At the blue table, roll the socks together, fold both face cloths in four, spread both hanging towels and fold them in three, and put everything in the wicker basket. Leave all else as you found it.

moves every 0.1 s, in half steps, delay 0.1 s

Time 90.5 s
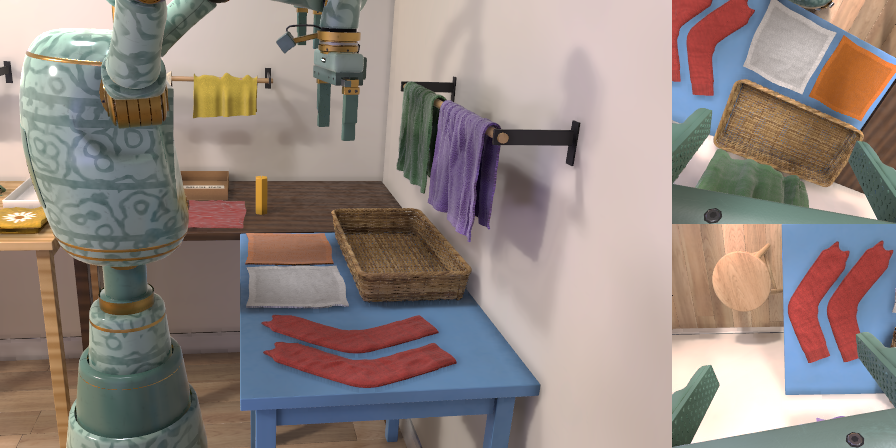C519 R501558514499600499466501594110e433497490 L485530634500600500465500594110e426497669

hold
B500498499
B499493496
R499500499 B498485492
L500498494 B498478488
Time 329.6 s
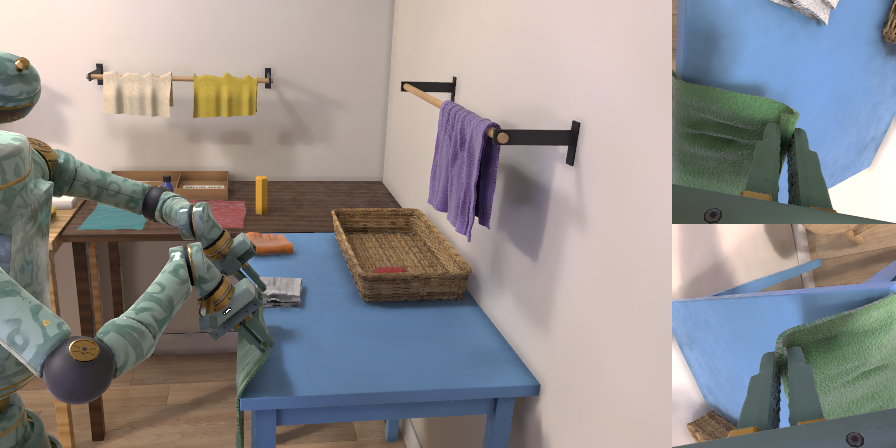C519 R473663517563577510424564488008e415632444 L464663579562577510577437512008e392632635

R499518501e510548502 L500518500e507556499
Re504526502 Le504530496
R499496499
L497496500
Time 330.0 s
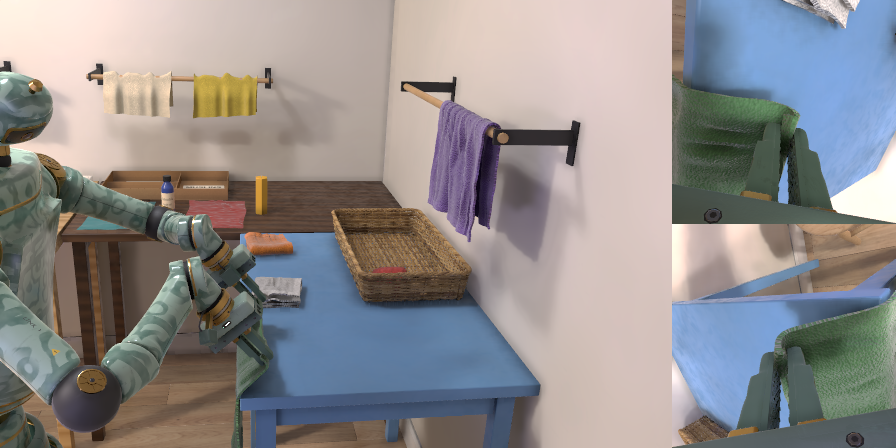C519 R473668517563577510424564488008e416642444 L464668579563577510576436512008e393643634

hold
hold
hold
hold
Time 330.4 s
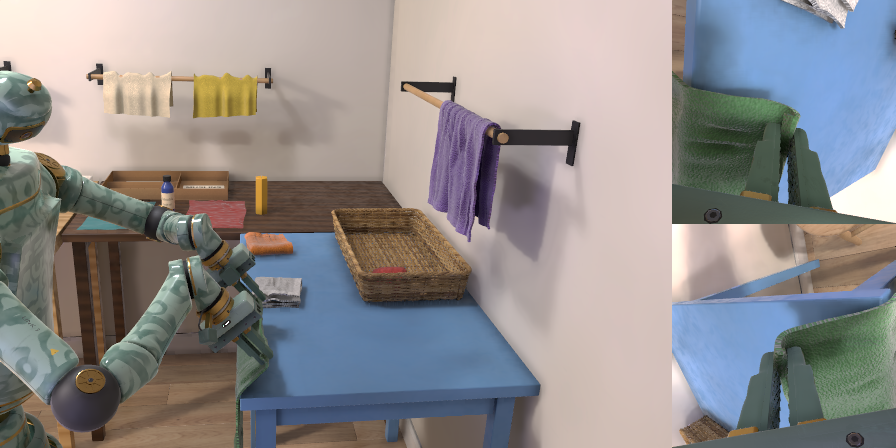C519 R473668517563577510424564488008e416642444 L464668579563577510576436512008e393643634

R499498501501500499500
hold
B502500500
B504500500
B506500500
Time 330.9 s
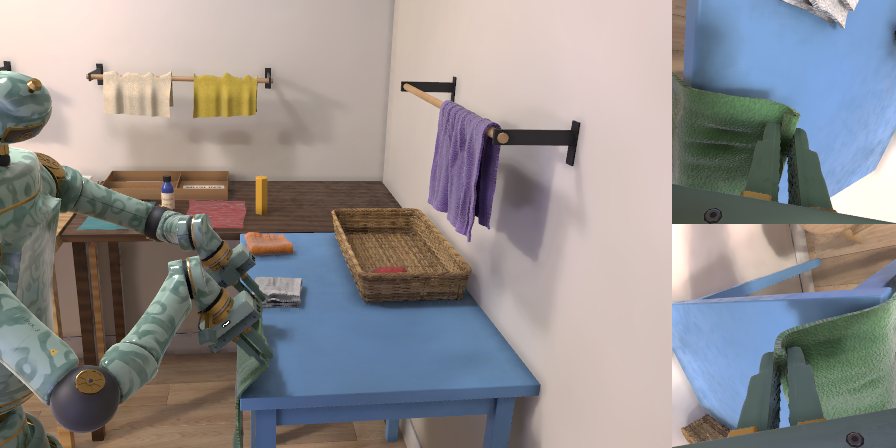C519 R473668517564577510424564488008e417642444 L464668579563577510576436512008e393643634

B507500500
B509500500
B511500500
B513500500
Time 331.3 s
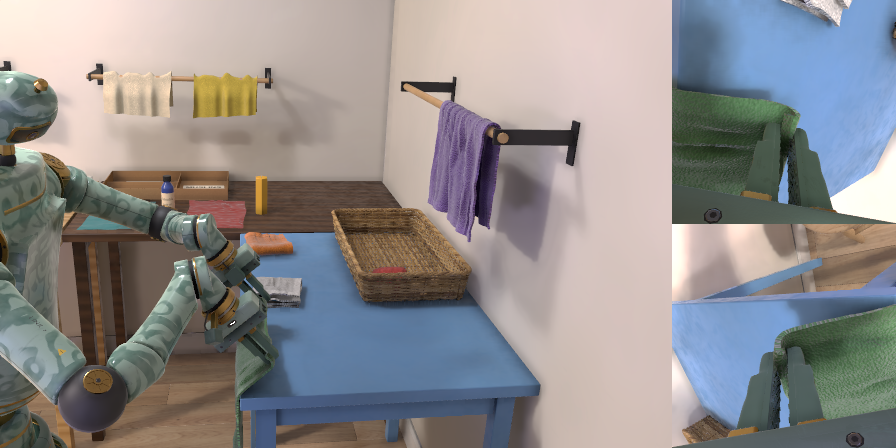C519 R476668517563577510424564488008e419642445 L467668580563577510576436512008e396643634

B515500500
B517501500
B518501500
R500500500 B519500500
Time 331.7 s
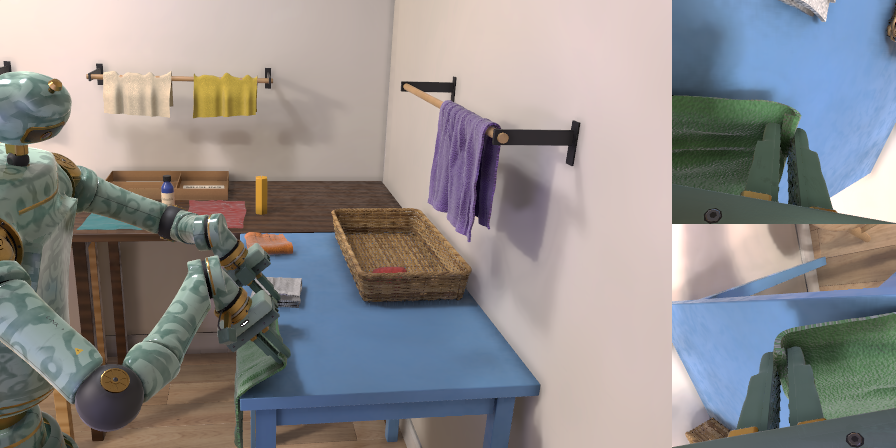C519 R483668519563577510424564488008e427642446 L474668581563577510576436512008e404643636

B520500500
L499498499 B522500500
B523500500
B524500501
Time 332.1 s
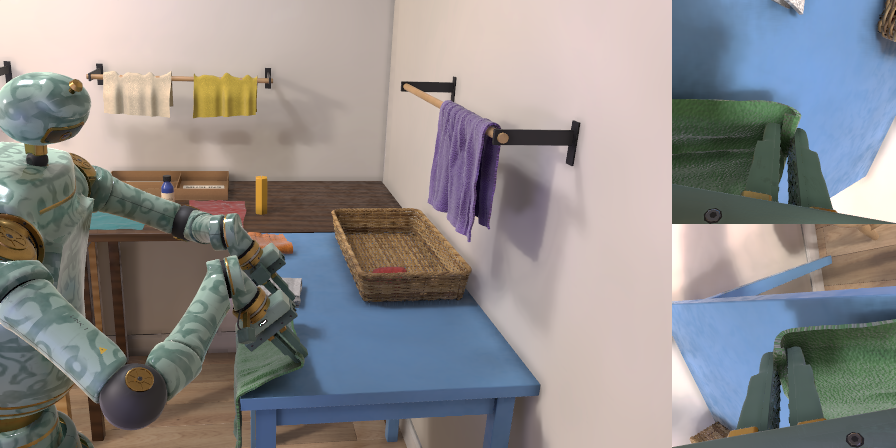C519 R491668520563577510424564488008e433642447 L481668582563577510576436512008e410643637

B524501500
B525501500
B525500500
B525500500
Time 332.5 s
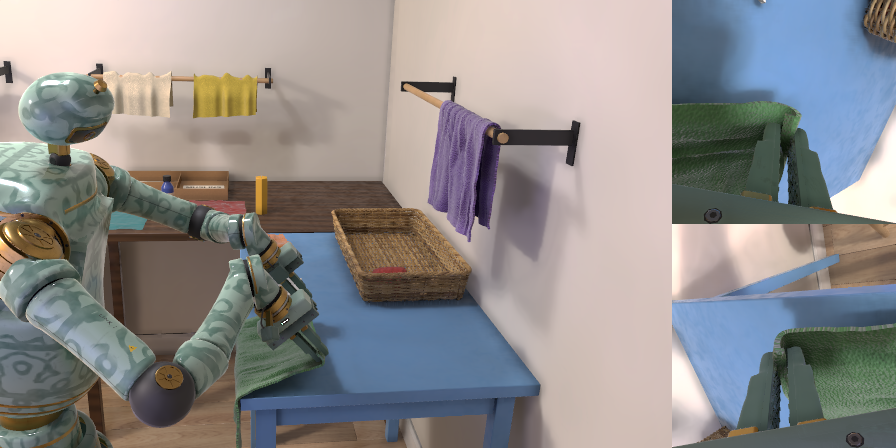C519 R501668522563577510424564488008e444642449 L491668584563577510576436512008e420643639

B526500500
B526501500
B525501501
B525500500
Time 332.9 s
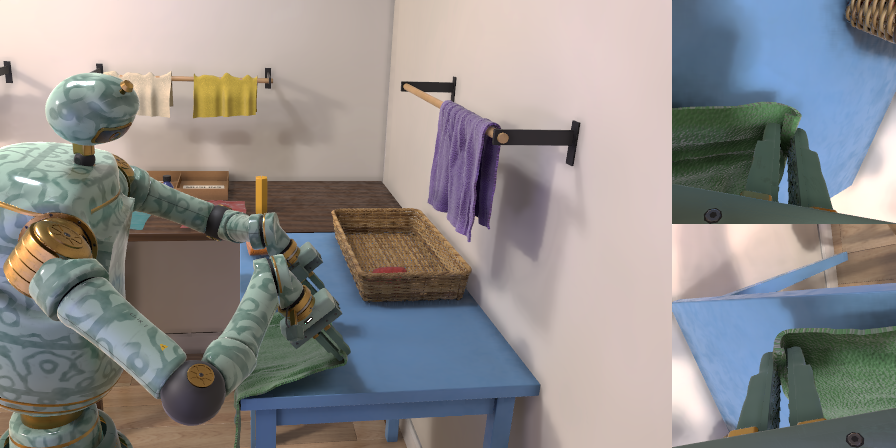C519 R511668523563577510424564488008e454642451 L502668586563577510576436512008e431643640

B525500500
B524500500
B522500500
B521500500
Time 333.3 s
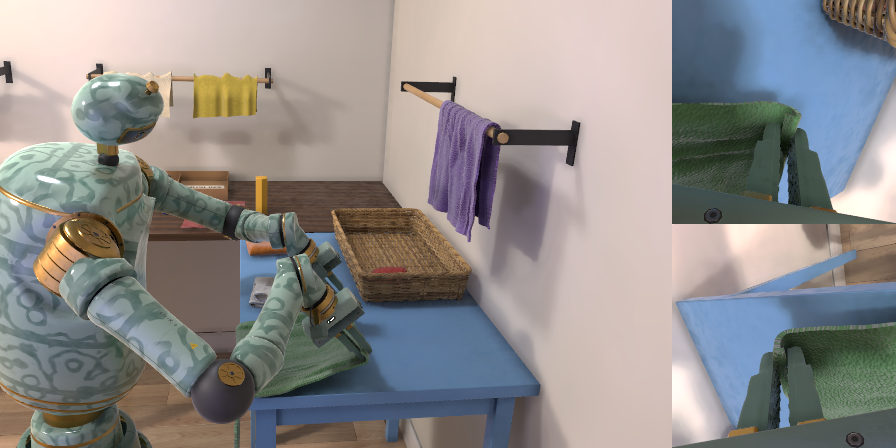C519 R523668525563577510424564488008e467642453 L513668588563577510576436512008e443643642

B521501500
B520501500
B518500500
B516500500
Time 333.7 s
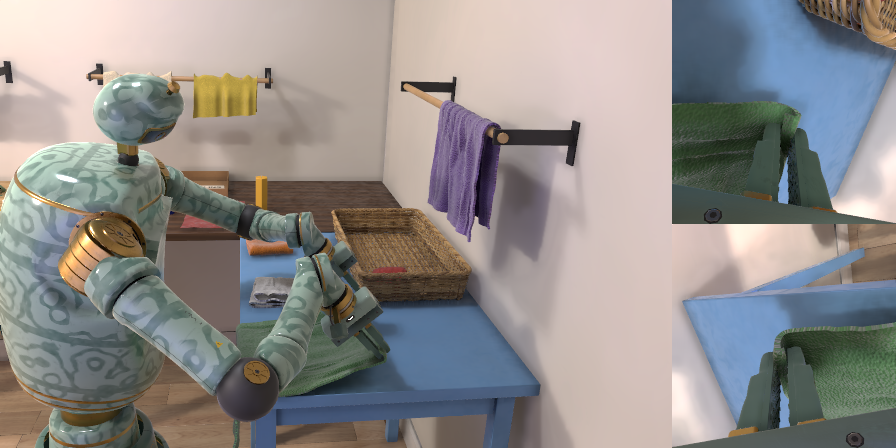C519 R532668527563577510424564488008e475642454 L522668589563577510576436512008e452643644

B514500500
B513500500
B512500501
B510500500
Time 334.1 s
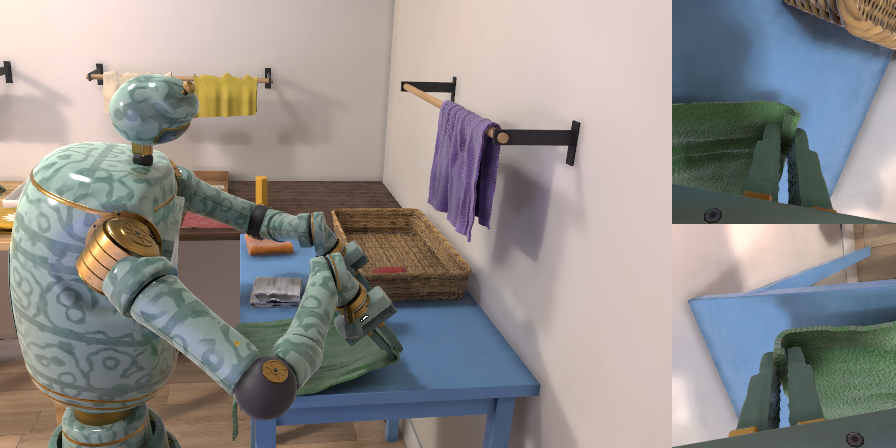C519 R537668528563577510424564488008e481642455 L527668590563577510576436512008e457643645

B508500500
B506500500
hold
B501500500
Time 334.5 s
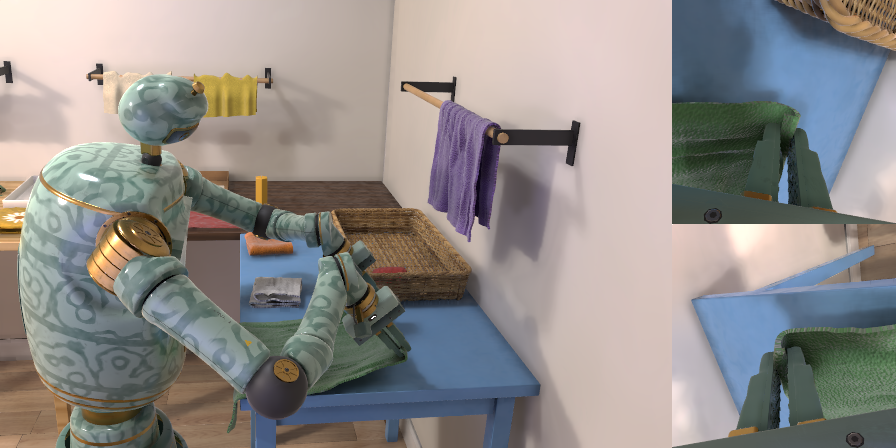C519 R540668528563577510424564488008e483642456 L530668591563577510576436512008e459643645

hold
hold
hold
hold
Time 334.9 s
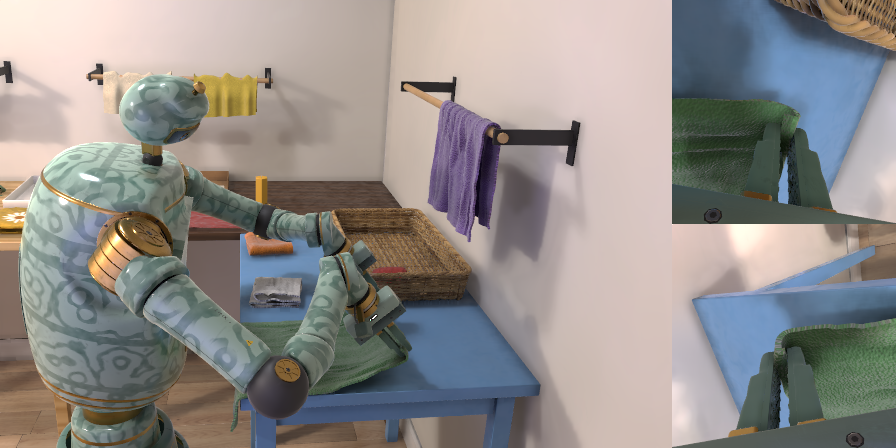C519 R540668528563577510424564488008e483642456 L531668591563577510576436512008e460643645

hold
hold
hold
hold
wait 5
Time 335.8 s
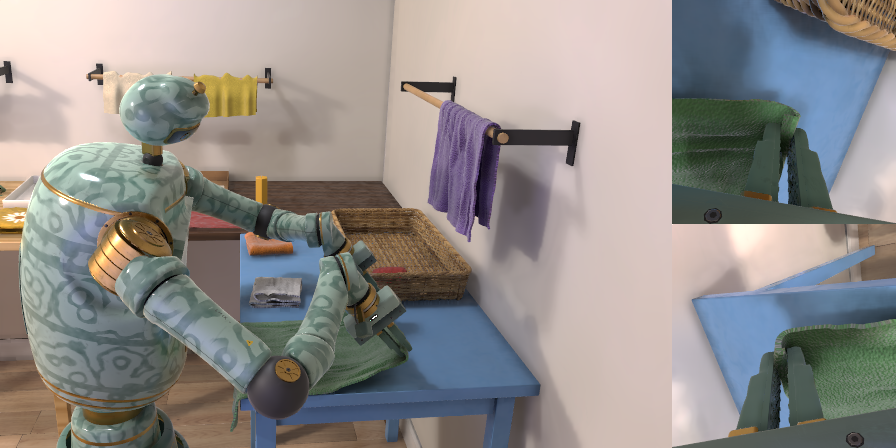C519 R540668528563577510424564488008e483642456 L531668591563577510576436512008e460643645

hold
R504500502 L504500502
R510502505500500503500 L511502504500500503500
R521502508498500504500 L521502508498500504500
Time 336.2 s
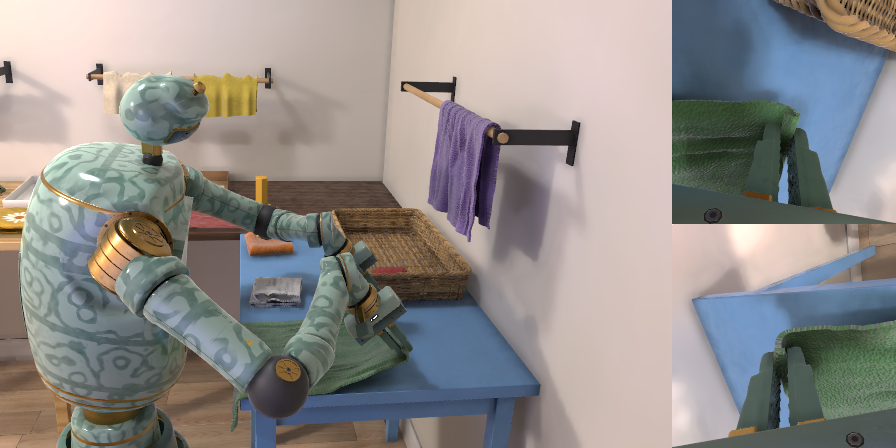C519 R541668529563577510424564488008e484642456 L532668591563577510576437512008e460643645

R529504512498500504500 L529504512498500504500
R537506515500500503500 L537506515500500503500
R541506517500500503500 L541506517500500503500
R543506518500500503500 L544508517500500503500
